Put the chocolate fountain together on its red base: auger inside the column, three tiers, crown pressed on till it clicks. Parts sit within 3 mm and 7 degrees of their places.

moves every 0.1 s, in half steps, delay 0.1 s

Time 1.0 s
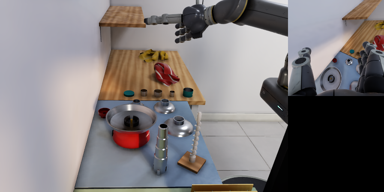C528 R519548484429535561570535562152t500408676i530590678m500590678r470590678e634537369

hold
B495500500
B482500500
B466500500
B456500500
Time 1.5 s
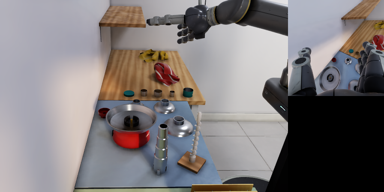C528 R524549484429535561570535562152t500408676i530590678m500590678r470590678e638537369

B454500500
B460500500
B474500500
B490500500
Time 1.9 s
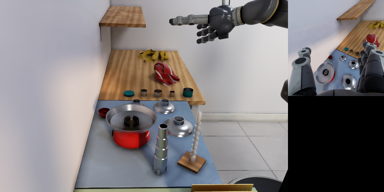C528 R543548484428535560570536562152t500408676i530590678m500590678r470590678e656537369

hold
hold
hold
hold
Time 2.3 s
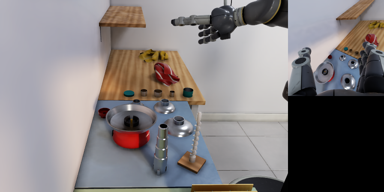C528 R544548484429535561570535562152t500408676i530590678m500590678r470590678e659537369

hold
hold
hold
Ri500501500r500501500
Ri500508497r500508497
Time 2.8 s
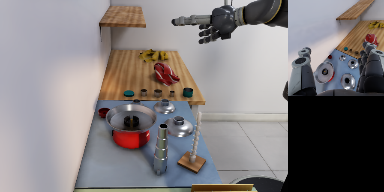C528 R544548484429535560570535562152t500408676i530590678m500590678r470590678e659537369

Ri500517491r500517491
Ri500528483r500528483
hold
Ri500517487r500517487
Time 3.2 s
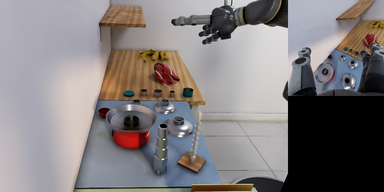C528 R544548484429535561570535562152t500407676i530612667m500590678r470612667e659537369

Ri500509493r500509493
hold
hold
R502502480499498497500t500506500m500494500
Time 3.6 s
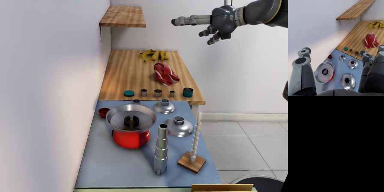C528 R544548484429535561570535562152t500407676i530625657m500590678r470625657e659537369

R504506456499496493500t500512500m500488500
R506512430501492487500t500511500m500489500
R505522416500486484500t500510499m500490499
R505530412500484479500t500508499m500489499
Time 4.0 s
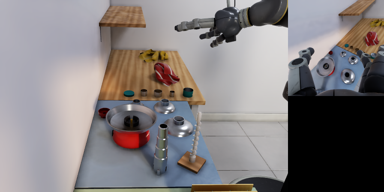C528 R545551472428540557569530566137t500419676i530625657m500578679r470625657e664540368

R507536413499484477500t500507500m500489500
R506540414498482474500t500506500m500488500
R505544416498480474500t500507500m500487500
R503548420498480474500t500507500m500488500
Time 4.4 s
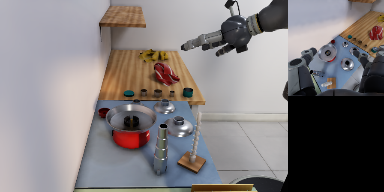C528 R546559453429552548564519574115t500427676i530625657m500564678r470625657e675542366

R502552421498480474500t500508499m500488500
R503554424498482474500t500508499m500488500
R505558425497482476500t500509500m500488500
R505564429497482476500t500509500m500488500
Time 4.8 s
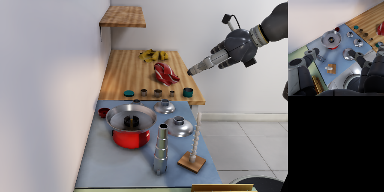C528 R547570437434564539557509582094t500434676i530625657m500551678r470625657e681539368

R503566436498484478500t500510500m500488500
R501564448498488483500t500510500m500488500
R501560462498490487500t500510500m500495500
R501550478498494492500t500512500m500495500
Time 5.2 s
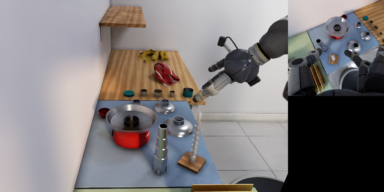C528 R548586422441575531547501588067t500446676i530625657m500536678r470625657e682538368

R500536491500496496500t500512500
R501518498t500512500
Rt500512500
Rt500504499i500499501m500492498r500499501
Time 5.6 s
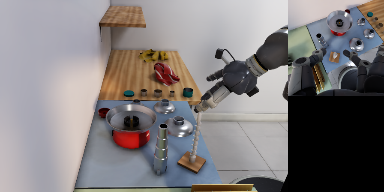C528 R548593420443576530545499589051t500459676i530625657m500533678r470625657e681539368

Rt500503500i500500499m500499500r500500499
R500504500t500503499i500499500m500497499r500499500
R500520500t500503500i500501499m500500501r500501499
R499540502497500501500t500505500
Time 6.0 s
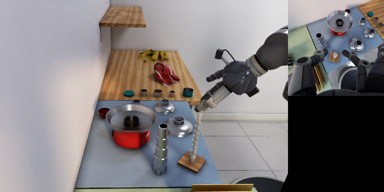C528 R548593420443577529545500589042t500464675i530623657m500529677r470623657e681539368

R497558501m500500501
R499570502t500502500i500499501m500496499r500499501
R500576500t500508498i500494505m500486496r500494505
R502576501t500501500i500499501m500498499r500499501
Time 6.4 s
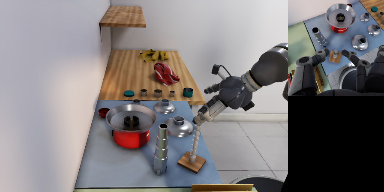C528 R548607420443577529545501589037t500467676i530625657m500527678r470625657e680544366

R502566501i500501499m500504501r500501499
R501556498t500498501
R501540498t500499501
R500526500
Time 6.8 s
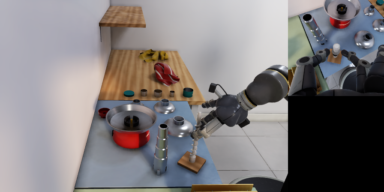C528 R548621420442577529545500589035t500469675i530624657m500527678r470624657e679551364

R502512501
hold
R500500500
hold
Rt500504500m500497500
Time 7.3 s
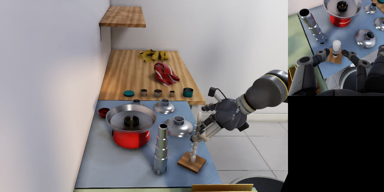C528 R548623420442577528545501589036t500469676i530625657m500528678r470625657e678553364

R497500501t500512500m500489500
R496502503t500512500m500489500
Rt500512500m500489500
Rt500503499i500499501m500497499r500499501
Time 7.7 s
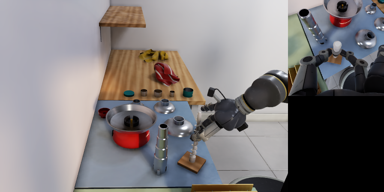C528 R548624420442577528545501589019t500478676i530625657m500520678r470625657e678553364

Rt500506497i500495505m500489495r500495505
Rt500511495i500493506m500481491r500493506
Rt500513494i500493506m500479491r500493506
Rt500514495i500492506m500479492r500492506
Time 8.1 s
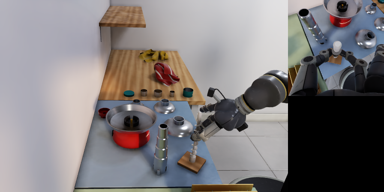C528 R548624420442577528545501589017t500479676i530621660m500519677r470621660e678553364

R500496500i500492506r500492506
R500478500i500492506r500492506
R496456503500498500500i500492505r500492505
R474438518500492500500i500492505r500492505
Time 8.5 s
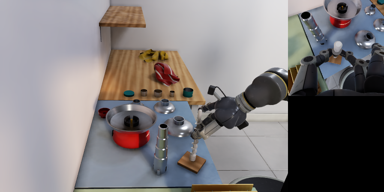C528 R547620420442577528545501589016t500479676i530611668m500518677r470611668e678552364

R451432535500484500500
R435436544500478500500i500493504r500493504
R429442550500476500500
R426448551500474500500
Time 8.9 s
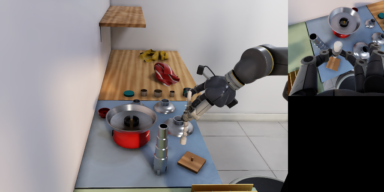C528 R536606427439577521533500595016t500479676i530602673m500518677r470602673e667537369

R424452552499472502500i500497501r500497501
R422456555499470502500
R422462555499470502500i500497501r500497501e403442572
R417470555499470502500i500496501r500496501
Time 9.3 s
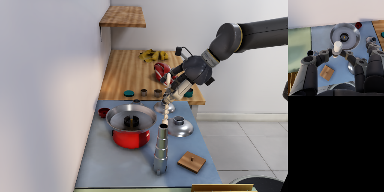C528 R519596439436577507511500599016t500479676i530598675m500518677r470598675e647518382

R416478554499470502500
R415488558499472502500
R416502557499476502500
R429522546499480502500
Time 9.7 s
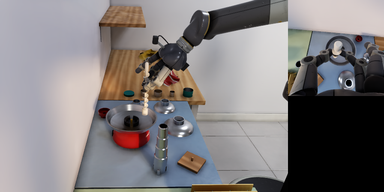C528 R500592451436576493490500599016t500479676i530594676m500518677r470594676e625511399

R448538533498484499500e430530544
R470542518
R487538507499496502500
R497522501
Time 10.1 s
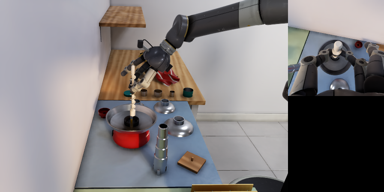C528 R490600457437577487480501598016t500479676i530594676m500518677r470594676e609516410

R500508500
hold
hold
hold
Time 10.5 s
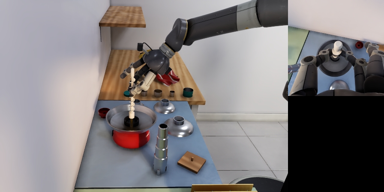C528 R490601457437576486480501598016t500479676i530594676m500518677r470594676e608517410

hold
R500502500
R501506498503500499500
R501508498
R501510498503500499500
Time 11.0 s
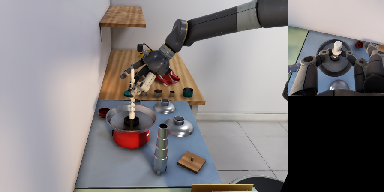C528 R490602457437576487480500598016t500479676i530594676m500518677r470594676e608517410

R502512501
R500512500
R500510500
R500510500
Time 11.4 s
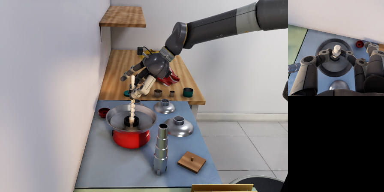C528 R490605457437577488480499598016t500479676i530594676m500518678r470594676e608519409

R500512500
R500512500
R502510501
R502510501
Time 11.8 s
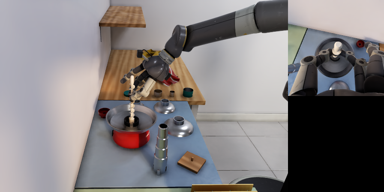C528 R490607457437577488480499598016t500479676i530594676m500518678r470594676e607520409

R500508500
R498506499
hold
hold
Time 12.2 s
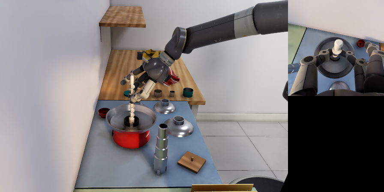C528 R490609457437577488480499598016t500479676i530594676m500518678r470594676e606520409

Rt500511496m500482493
R500502500t500505498m500492497
Rt500499500m500501500
Rt500498500m500502500
Rt500497500m500503500
Rt500496500m500503500
Rt500489500i500512494m500510500r500512494
Rt500482500i500517491m500517500r500517491
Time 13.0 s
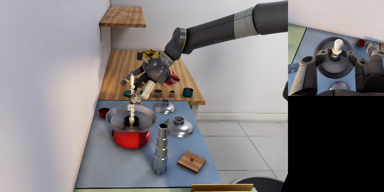C528 R490609457437577488480499598023t500476676i530594676m500522678r470594676e606521409

Ri500521488r500521488
Rt500490500i500515490m500510500r500515490
Ri500512491r500512491
R504498500i500509493r500509493
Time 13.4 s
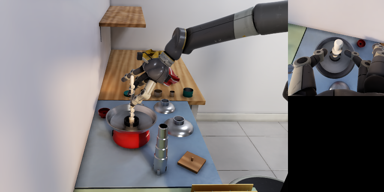C528 R490609457437577488480499598052t500461676i530613666m500537678r470613666e606521409

R520492504
R541484504
R560476487500502500500i500501499r500501499e547466478
R566472463500506500500e567466461
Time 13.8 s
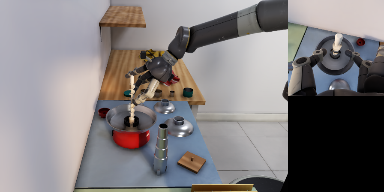C528 R494608458437577488480499598057t500459676i530624657m500539678r470624657e609517408

R559476434499508502500e578474449
R547480414499510502500e582486442
R537482404499512502500e584498439
R533486402499512502500e583506441
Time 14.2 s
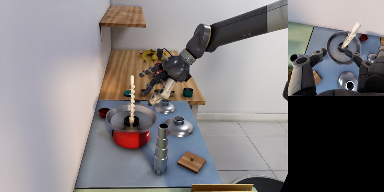C528 R507602445435575491485499599057t500459676i530624657m500539678r470624657e626511398

R531490403499512502500e580514446
R530492404500512500500e576522448
R525498413500508500500
R520504426499506502500
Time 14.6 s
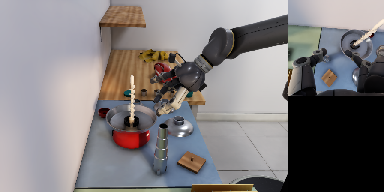C528 R514600424434575496495500600057t500459676i530624657m500539678r470624657e644514386

R513514452
R506520472500502500500
R502516488
hold
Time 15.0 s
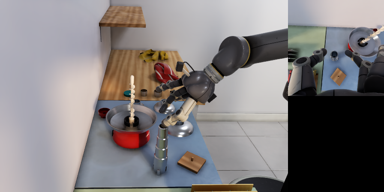C528 R517602412433574499498500600057t500459676i530624657m500539678r470624657e651519380

hold
hold
R499528502t500502500m500497500
R501558503t500504499i500499501m500495499r500499501
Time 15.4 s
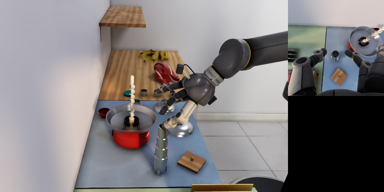C528 R518603411433574499498500600057t500459676i530624657m500539678r470624657e651519380

R499576502t500502500i500501500m500498500r500501500e479546479
R500576500t500504499i500499501m500494499r500499501e481554476
R502560501t500500501i500500499m500501501r500500499
R502540501
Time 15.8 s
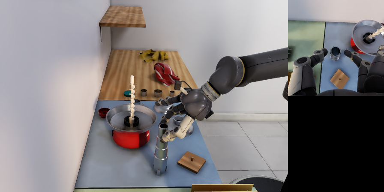C528 R518616412433575499498500600052t500461676i530625657m500536677r470625657e647528376

R502518501i500503497r500503497
R500506500500498500500m500501500
R500500500
R500500500500500500500
